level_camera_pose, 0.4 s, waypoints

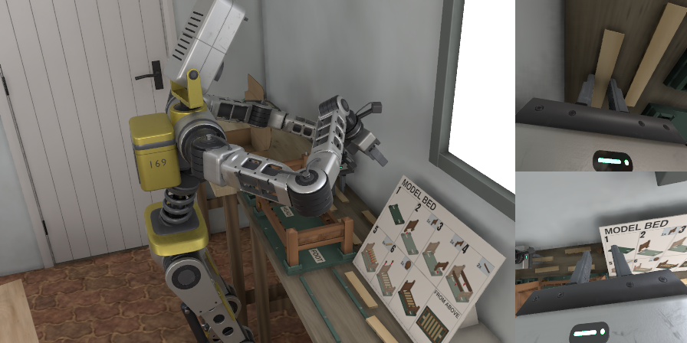R 287 617 1295, 60 77 23, 36 0 -93, 36. L 236 940 1713, 0 100 0, -96 0 -27, 25. Base. Camera 933, -3 44 90, 100 6 0
R572654574560577523536500407036 L559735678500600500404500473025 B500500500

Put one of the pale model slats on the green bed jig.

L558732678500600500404500473015
